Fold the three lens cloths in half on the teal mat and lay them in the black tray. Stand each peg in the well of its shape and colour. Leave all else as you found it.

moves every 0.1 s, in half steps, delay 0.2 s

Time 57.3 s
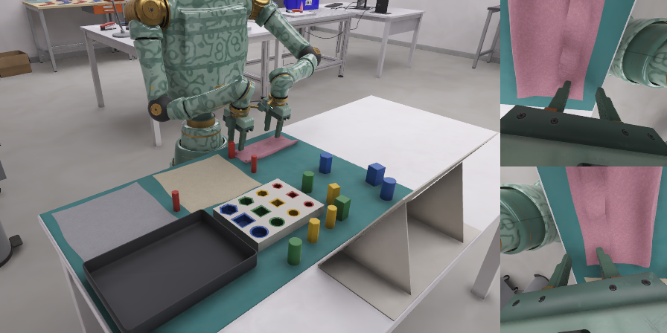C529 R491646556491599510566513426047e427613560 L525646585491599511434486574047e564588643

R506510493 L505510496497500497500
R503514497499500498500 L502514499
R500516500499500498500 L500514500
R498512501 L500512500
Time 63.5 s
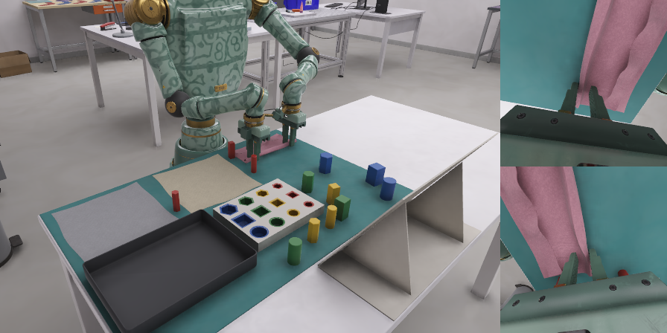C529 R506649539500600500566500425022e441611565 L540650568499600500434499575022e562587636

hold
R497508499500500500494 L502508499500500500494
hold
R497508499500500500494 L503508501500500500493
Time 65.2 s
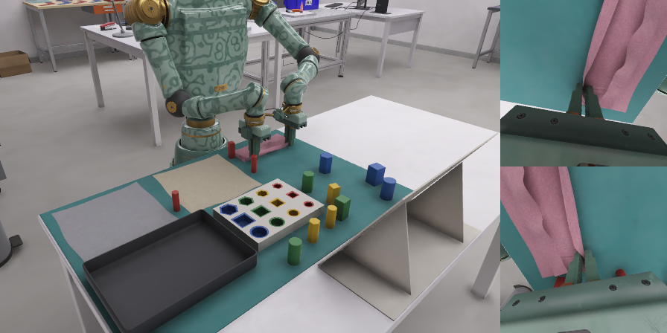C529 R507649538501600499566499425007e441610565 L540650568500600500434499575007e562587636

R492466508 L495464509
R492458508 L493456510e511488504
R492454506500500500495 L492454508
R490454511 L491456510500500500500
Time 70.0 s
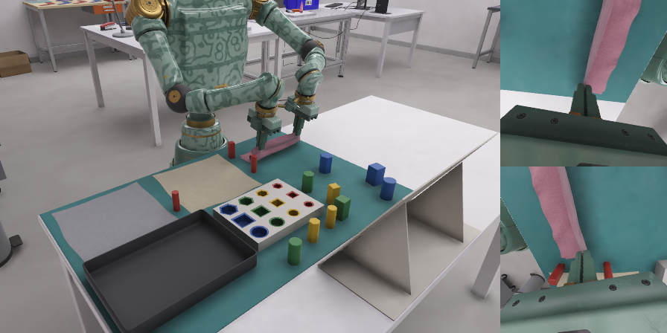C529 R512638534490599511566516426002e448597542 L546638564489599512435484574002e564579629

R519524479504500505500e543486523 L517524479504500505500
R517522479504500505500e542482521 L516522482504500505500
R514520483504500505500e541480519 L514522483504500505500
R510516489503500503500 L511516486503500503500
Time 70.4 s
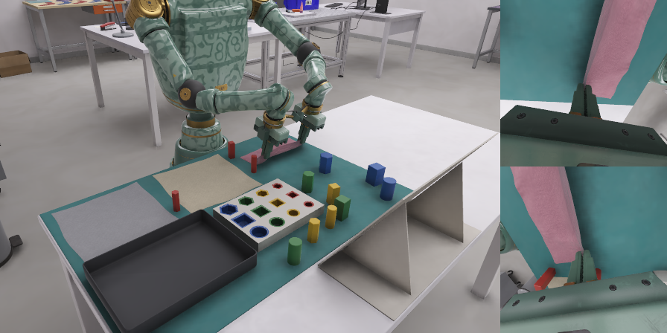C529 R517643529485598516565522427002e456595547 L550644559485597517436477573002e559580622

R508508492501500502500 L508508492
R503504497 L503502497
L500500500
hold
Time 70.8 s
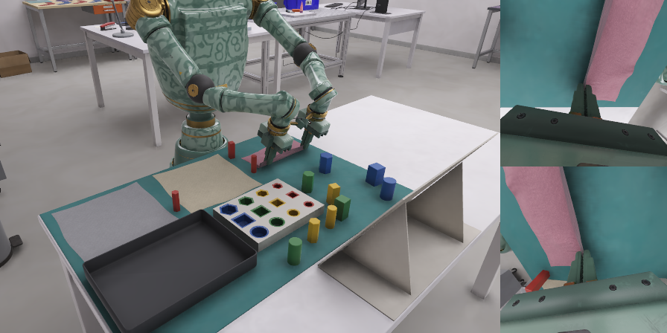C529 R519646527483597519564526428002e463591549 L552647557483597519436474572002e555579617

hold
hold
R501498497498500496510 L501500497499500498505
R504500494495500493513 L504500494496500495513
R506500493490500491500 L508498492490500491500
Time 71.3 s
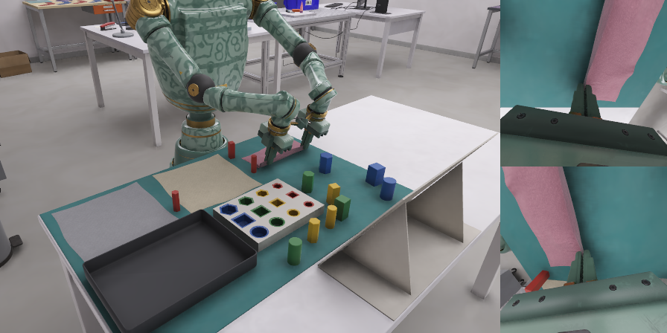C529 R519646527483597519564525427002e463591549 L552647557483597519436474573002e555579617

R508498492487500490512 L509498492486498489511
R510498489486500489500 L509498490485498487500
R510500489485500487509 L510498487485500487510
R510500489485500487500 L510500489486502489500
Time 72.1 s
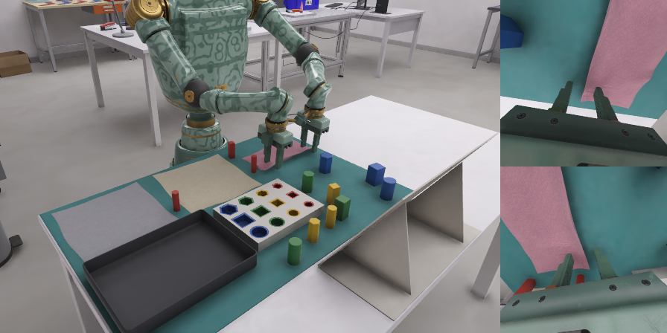C529 R522646522497600502566503425040e459597554 L556647553497600503434496575040e558581622

hold
hold
hold
R497500503500500500497 L497500503500500500497
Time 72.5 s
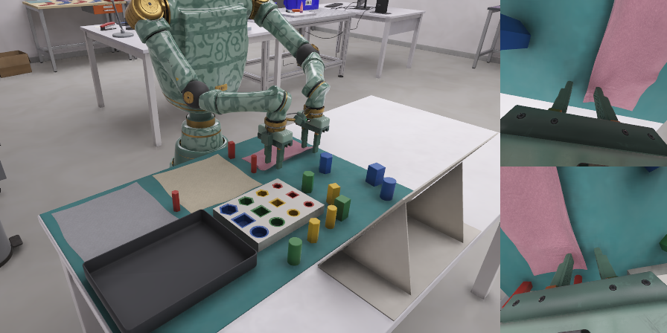C529 R523646522500600499566499425040e458598555 L557647552500600500434500575040e559581623

R496502506500500500494 L494500507500500500494
R494504507 L491502510
R492506508 L490506511
R493510505 L492512508
R497514503 L497516503
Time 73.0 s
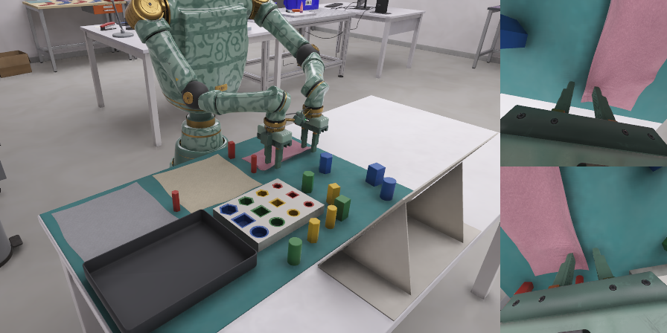C529 R522647523500600499566499425034e458599556 L556647553500600500434500575034e559582624

R501512502 L499512503
R501508502500500500496 L498508501499500498496
R498506501 L499504503
R497504503500500500492 L497504503500500500492
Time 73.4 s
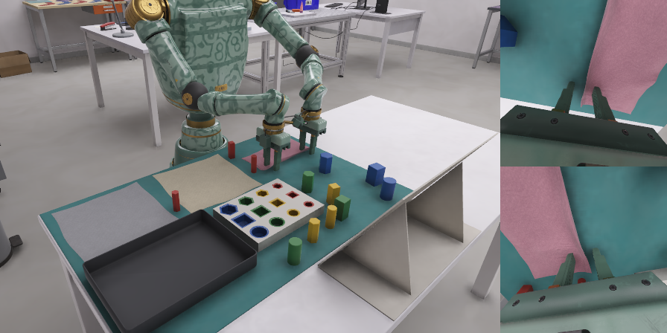C529 R522649523500600499566500425034e457600557 L555650554499600500434499575034e559583625

R497504503 L497504503
R496504502500500500495 L497504503500500500495
R495504504 L498504505
R495504504500500500494 L498504505500500500494
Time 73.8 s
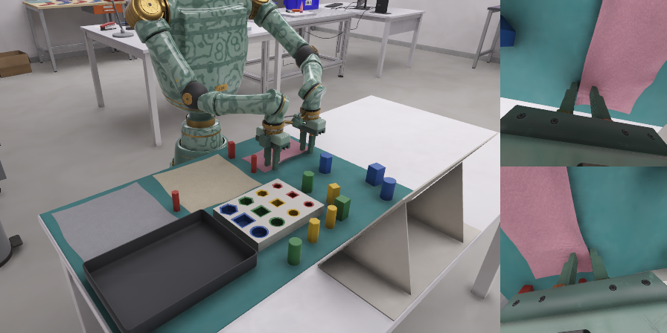C529 R521649524500600499566500425025e457600557 L554650554500600500434500575025e559583625

R493504505 L496504506
R493504505500500500494 L498504505500500500496
R493504505 L496504506
R493504505500500500495 L496504506500500500495
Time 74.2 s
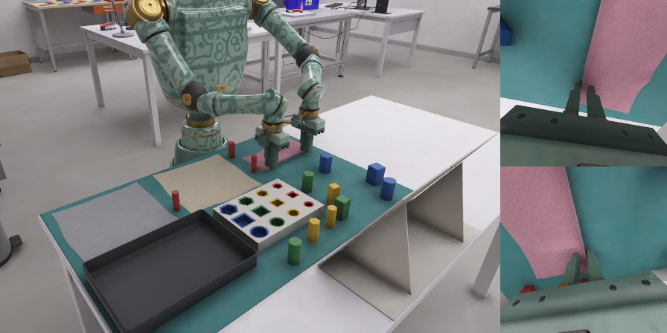C529 R521649524500600499566500425015e456601558 L554650555500600500434500575013e559584626

R492504506500500500495 L495504509500500500495
R490504507 L493504510
R492504506 L493504510
hold
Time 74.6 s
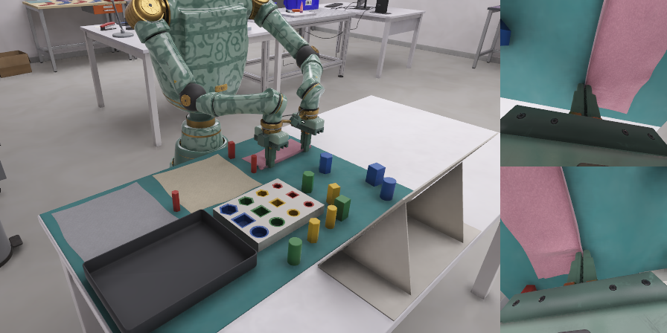C529 R520649525501600499567499425002e455602558 L553650556500600500434500575002e559584627

hold
hold
R495494502e493498490 L500494504
R495482502e492498486 L500482504
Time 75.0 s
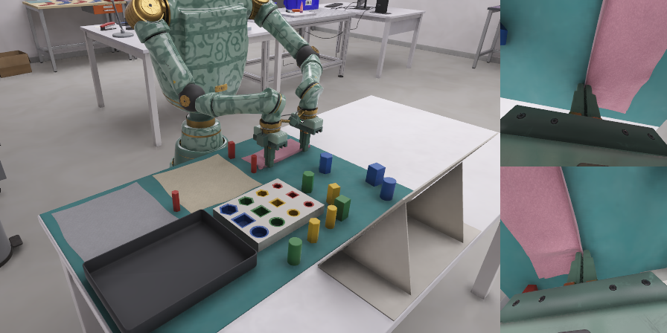C529 R520649526501600499567499425002e455602559 L552650556500600499434500575002e560584628

R496464502e494496481 L499464503
R496450502 L499450503499500498500
R498440501497500497500 L501442502497500497500
R497438499494502496500 L503438501496500495500
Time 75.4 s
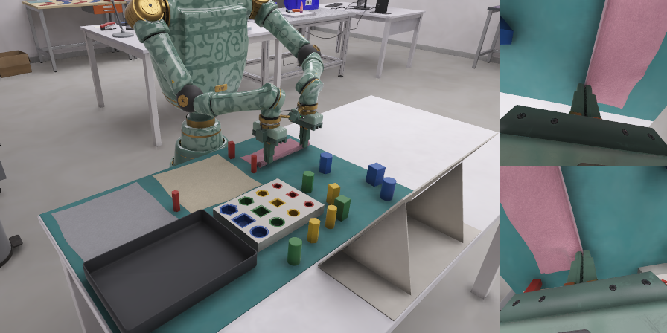C529 R519643527501600499567499425002e453602555 L552643557500600499434501575002e562582628

R499436498493500494500 L503438501494500492500
R500436496490500493500 L504436498492500491500
R500438496490500491500 L505438498492500492500
R504436494490500491500e492482462 L507438495492500492500
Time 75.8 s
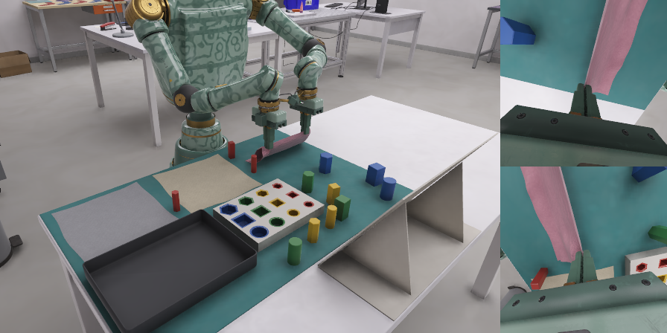C529 R519631527505600495566493425002e451601551 L552632557505600495434507575002e566578630

R507438490490500491500 L511438491492500491500
R511438484490500491500 L514438487489500490500
R513440481490500491500 L515440485489500490500e509478496
R515440480490500491500 L519442483489498490500e507480495
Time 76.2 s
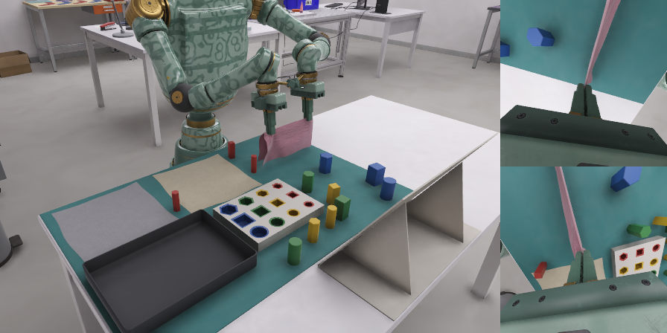C529 R520618525511599487565483426002e450598544 L554619555510599488435516574002e569572630

R515444480488500492500 L519446483491500489500
R513448481488500492500 L517450484492500491500
R509460485490500493500 L512462488492500492500
R504474489496500495500 L508474492
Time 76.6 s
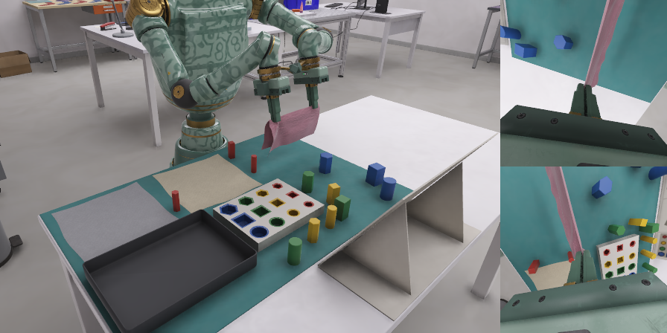C529 R524606521518596480564473428002e453592540 L557607551517596480436527572002e571567629

R502486495 L505488498498500496500
hold
hold
hold
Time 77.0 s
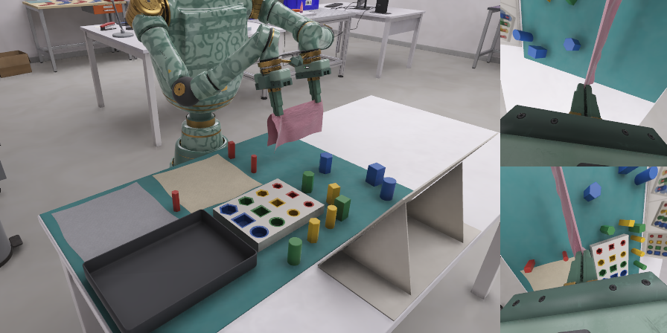C529 R525602520521595477563469429002e454590538 L559602550520595477437531571002e572565628

hold
hold
hold
hold
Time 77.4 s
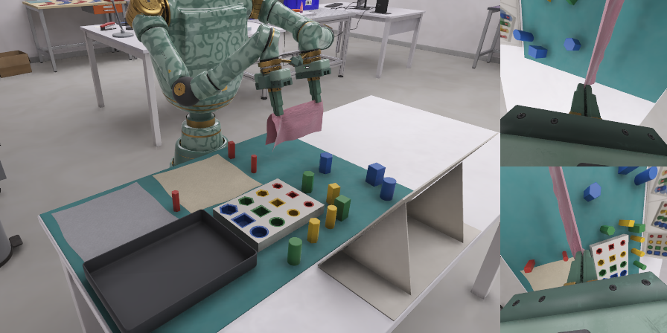C529 R525602520521595477563469429002e454590538 L559602550520595477437531571002e572565628

B501496500
B502488500
B503479500
B504470500
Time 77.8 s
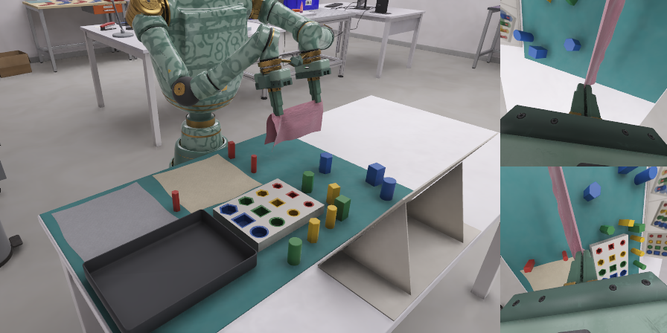C529 R525602519520595477563469429002e454590537 L558602549520595477437531571002e572565628

L497498499 B505462501
B506454501
R497500497 B507447501
B508442501
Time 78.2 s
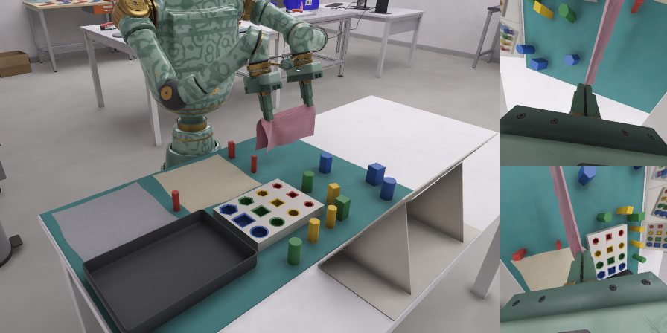C529 R515602509520595477563469429002e446590528 L549602538520595477437531571002e564565619

B509438501
B509434501
B509431501
B509429500
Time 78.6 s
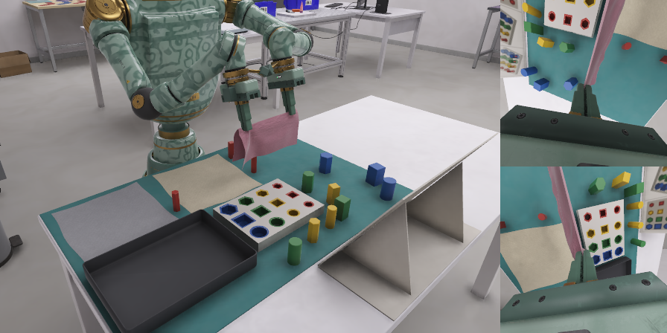C529 R499602489521595477564469429002e430590510 L533602519520595477437531571002e548565601

B510429500
B510431501
B509434501
B508437501
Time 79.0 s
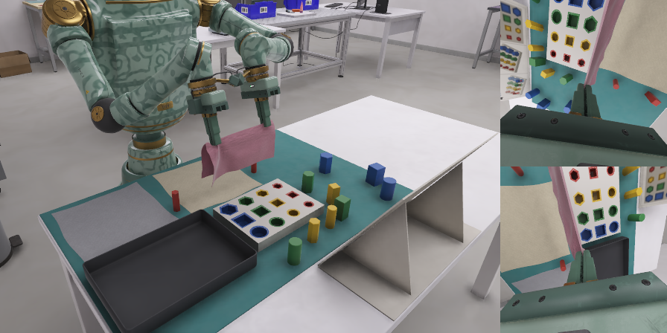C529 R479602466521595477564469429002e410590487 L513602496520595477437531571002e528565578

B508442501
B507448501
B506454500
B505461500
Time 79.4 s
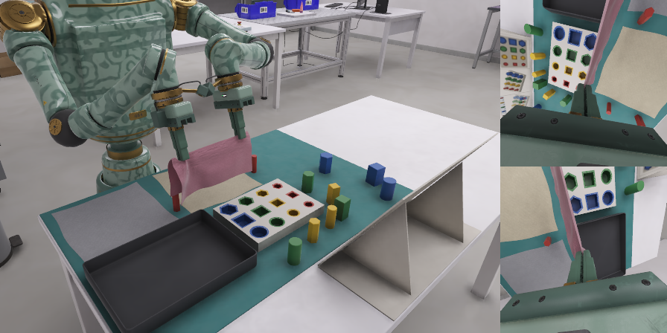C529 R462602446521595477564469429002e393590466 L496602476521595477437531571002e510565558

B504470500
B503479500
B502488500
hold
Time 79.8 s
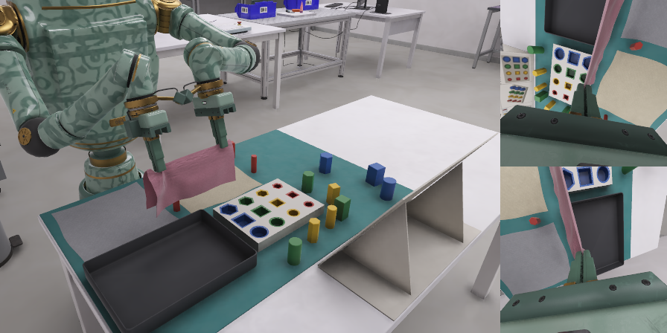C529 R452602434521595478564469429002e382590453 L486602465521595477437531571002e499565545

B500499500
B500498500
B501497500
B501497500
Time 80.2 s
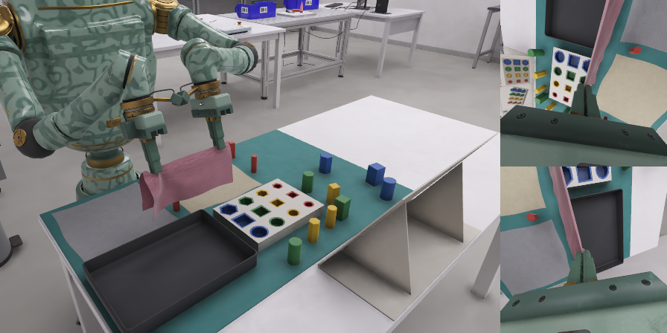C529 R451602433521595477564469430002e380590451 L485602463520595477436531571002e497565542

B501496501
L502500504 B500495501
B500494500
B501494500
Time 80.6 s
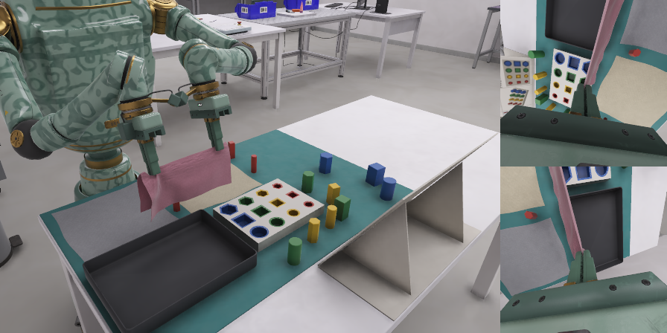C529 R451602432521595477564469430002e379590449 L484602462520595477436531571002e496565541

B501493500
B501492500
B501491500
B502490500
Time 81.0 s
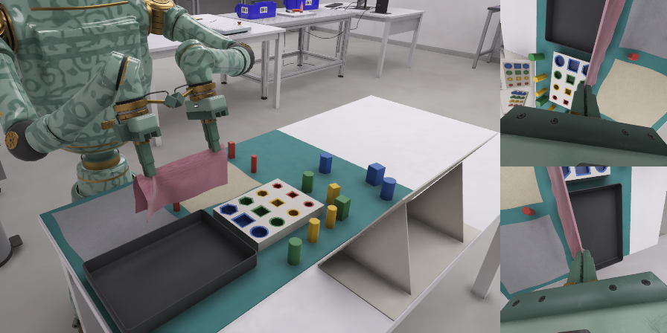C529 R449602430521595477564469430002e377590447 L482602460520595477436531571002e495565539

B502490500
B501490500
B501490500
B502489500
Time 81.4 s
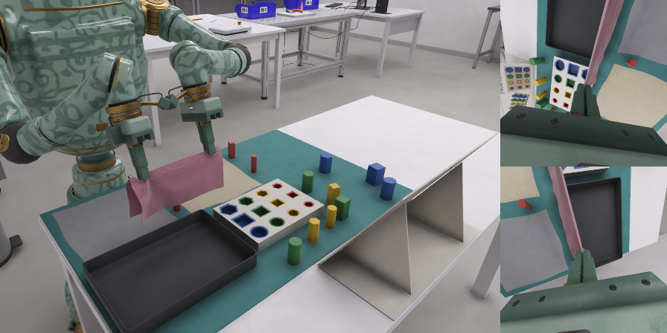C529 R446602426521595477564469430002e375590444 L479602457520595477436531571002e492565536

B502489500
B501489500
B501489500
B501489501
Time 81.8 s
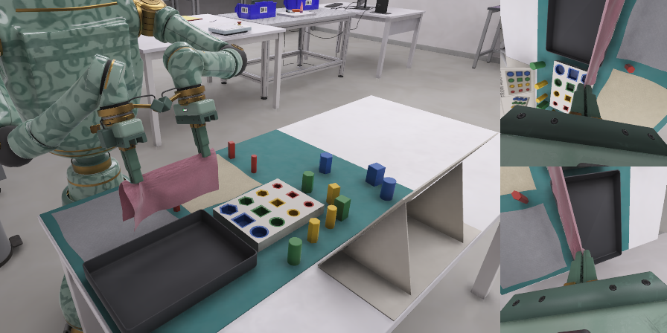C529 R443602423521595477564469430002e372590441 L476602453520595477436531571002e489565532

B502490501
B502490500
B501490500
B501490500
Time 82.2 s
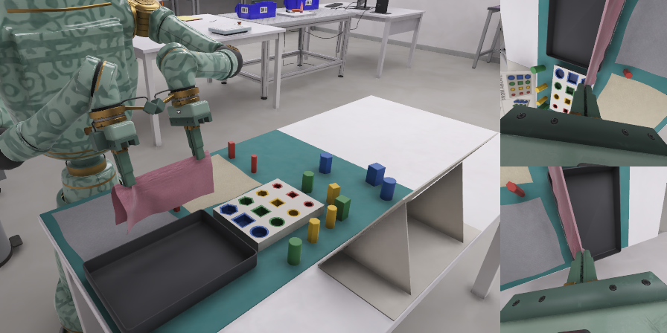C529 R440602419521595477564469430002e369590437 L473602450521595477436531571002e486565529

B501491500
B501492500
B501492500
B501493500
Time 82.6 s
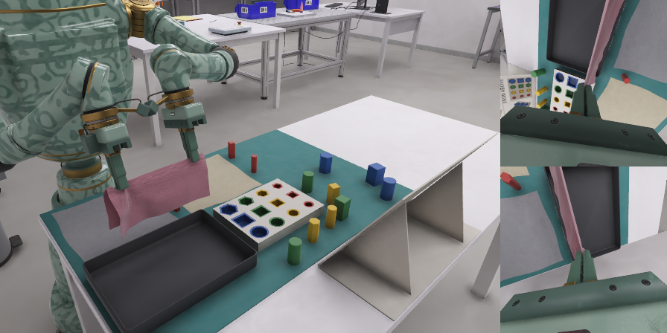C529 R437602416521595477564469430002e366590434 L471602447521595477436531571002e483565526

B501494500
B501495500
B501495500
B501496500
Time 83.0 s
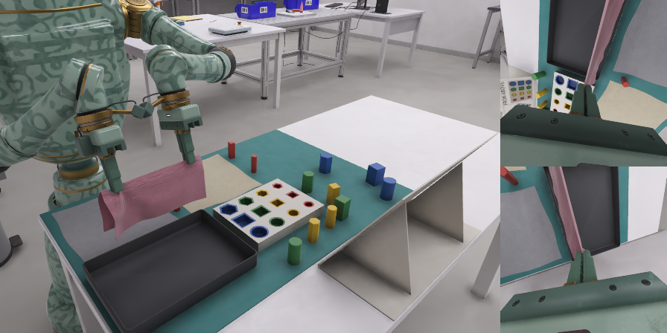C529 R435602414521595477564469430002e364590432 L469602444521595477436531571002e481565524

B500497500
hold
hold
hold
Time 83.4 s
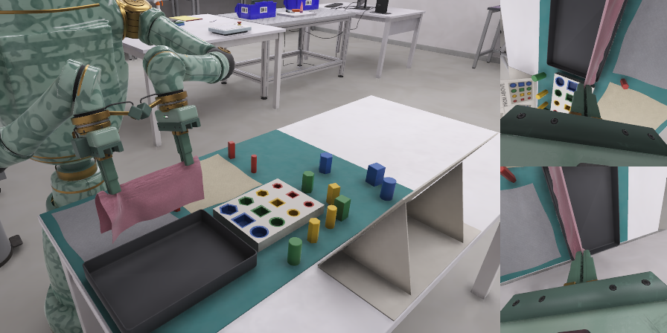C529 R434602413521595477564469430002e363590430 L468602443521595477436531571002e480565522

hold
hold
R498498501500500500500 L498498501500500500500
hold
hold
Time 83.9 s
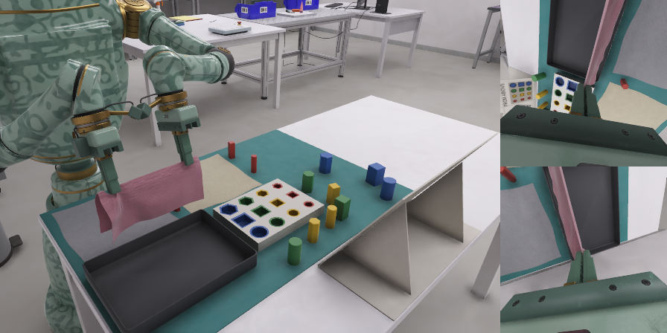C529 R434602413521595477564469430002e363590430 L468602443521595477436531571002e480565522

hold
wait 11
R503500492499500498500 L505500491499500498500
R510502483497500499500 L510504483
R518506470497500497500 L518506470497500497500
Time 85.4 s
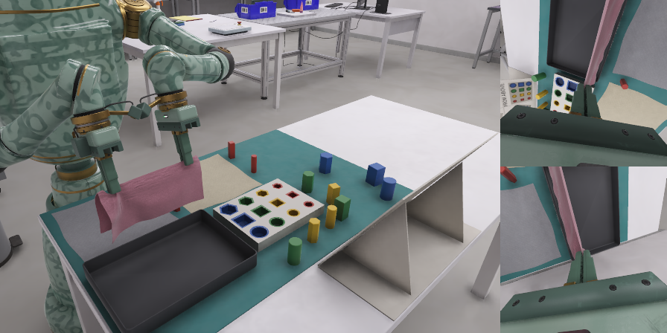C529 R434602413521595478564469430002e363590430 L468602443520595477436531571002e480565522

R524508459494500496500 L524508461493500494500
R526510454493502494500 L526510456493500494500
R527512451492502492500 L528510450493500494500
R526512449492502492500 L530510450492500492500
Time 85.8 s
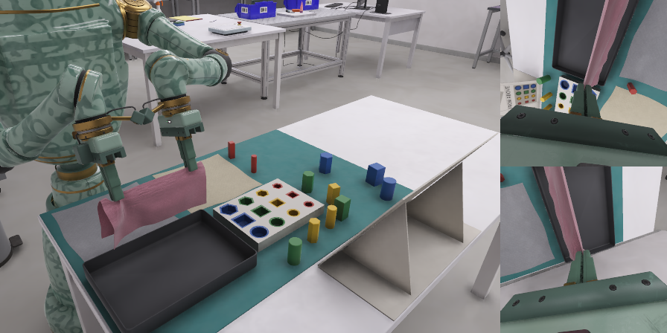C529 R438603407523594476564467430002e366591434 L471604437522594475437534570002e478566519

R528510449491500495500e519490509 L530510450492502492500
R528510449491500495500e519486503 L530510450492502492500
R528510449490502493500e518486505 L530510450492500492500
R527512451490502493500 L529512452493500494500
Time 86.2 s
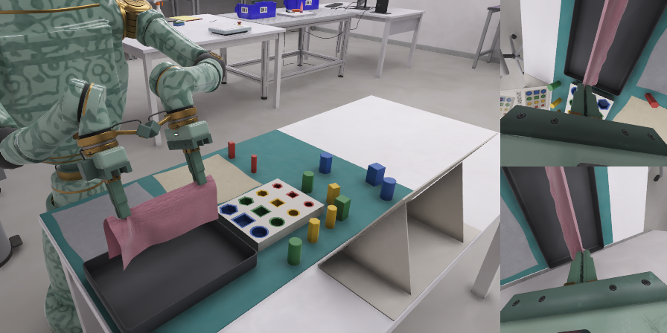C529 R445606395527592471562461432002e373589438 L478606425526592470439540569002e473566511

R527514453493500494500 L530514454493500494500
R526520456494500496500 L530520459493500494500
R524526461494502496500 L529526461
R522530466 L525530467497500497500
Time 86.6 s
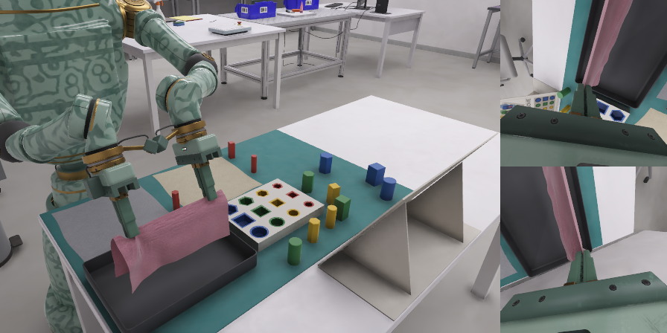C529 R450609386530590467560456433002e376586439 L484609416529590467441544567002e469565506

R518530472 L522530475
R514522483 L517524484
R509516490 L511516491
R502514495 L505512496
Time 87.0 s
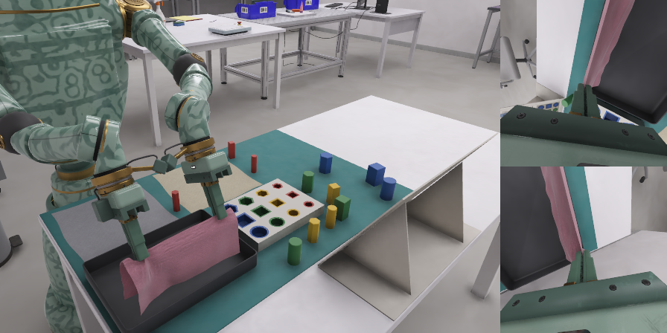C529 R455615379531589465559454434002e380580438 L489616409530589465441546567002e462564500

R499514498 L500514500
R496520502 L497522503
R493526505 L496528506
R488528512 L490528513
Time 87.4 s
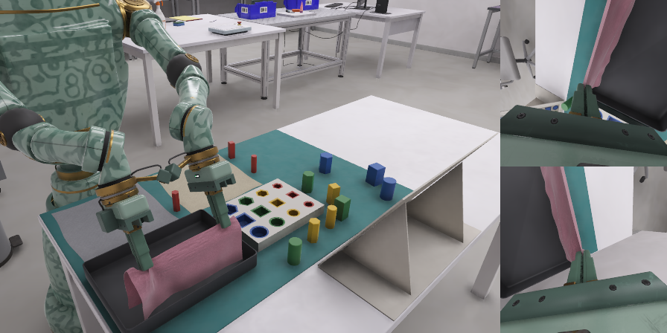C529 R457619377531588465559453434002e381579438 L491619407531588465442547566002e460564497

R483524516 L485524520
R481522521e477536512 L482524523
R479522522 L480524524
R477524523 L480524524
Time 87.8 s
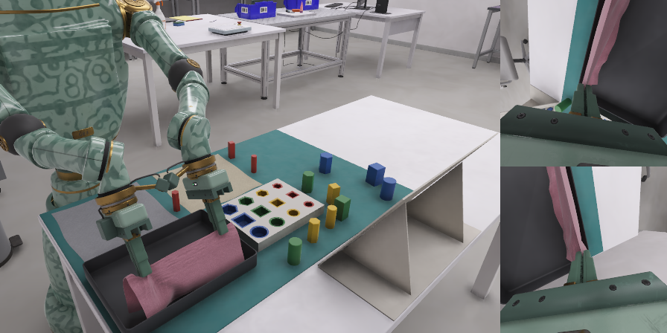C529 R455625380531588465558453434002e379584441 L489625410531588465442547566002e461568500

R477524523 L480522524
R479522522 L481522526
R479524522 L481522526
R479524522500500500500 L482524523
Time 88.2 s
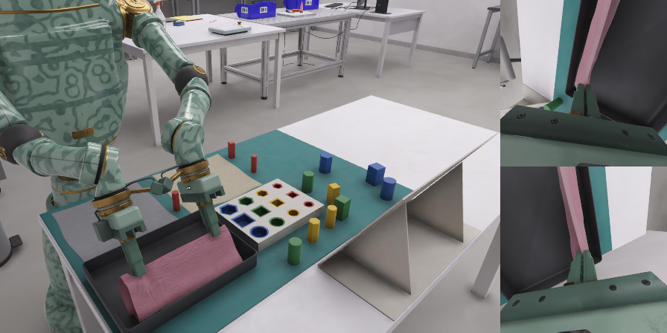C529 R450630384531588465558453434002e374592445 L484630414531588465442547566002e463574505

R479524522 L482526523
R478524520 L482526523
R480526520 L482526523
R481526521 L482526523
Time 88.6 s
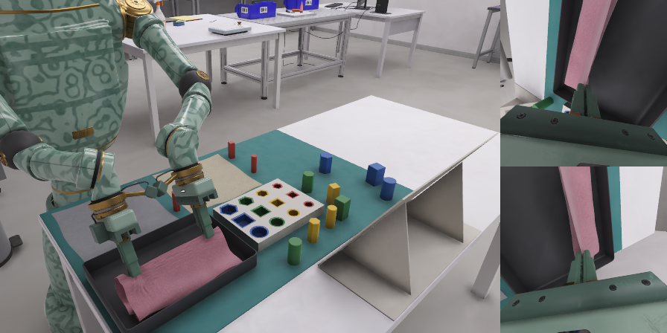C529 R446635389531588465558453434002e370597449 L480636419531588464442547566002e464578510

R481526521 L484526522
R482526519e480518513 L485524520
R485522515 L487522519
R488516512 L489516516e501504508
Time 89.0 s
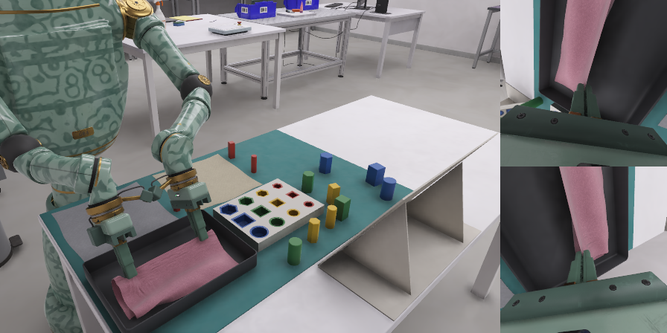C529 R442641394531588465559453434002e366602454 L476641424531588464442547566002e464582514

R491510508 L493510510e502500504
L498504505
hold
hold
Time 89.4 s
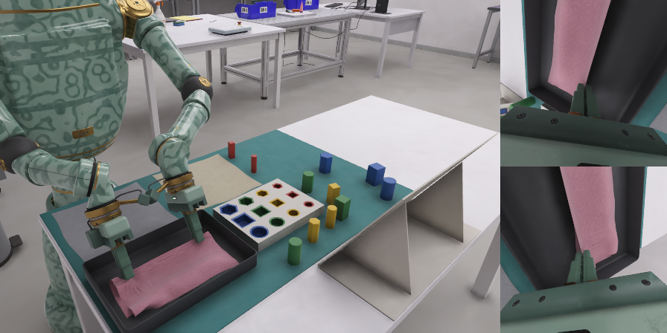C529 R440645397531588465558453434002e363604456 L474645426531588464442547566002e465584516

hold
R496498502503500503505 L499498503503500501505
R495498504507500506512 L498498505506500504512
R493498505508500509500 L494496507510498509500
